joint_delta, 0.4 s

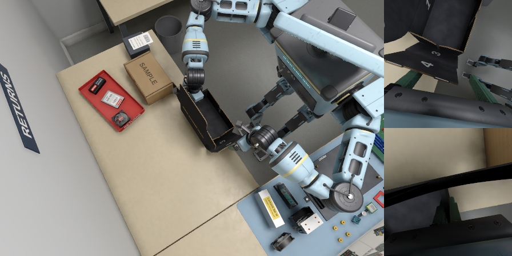R joints 120 43 -106 104 83 -74 61, 518 -213 866, 10 -1 -99, 3 -100 1, 9. L joints 112 42 -89 119 87 -69 -4, 439 85 928, 6 -35 -93, -99 -15 -1, 108. Torso joints 411. Base. Camera 789 270 1958, -18 -31 -94, -87 50 0

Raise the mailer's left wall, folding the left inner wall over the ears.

R501497498501495497501492 L554280410490282362730501 B500500500
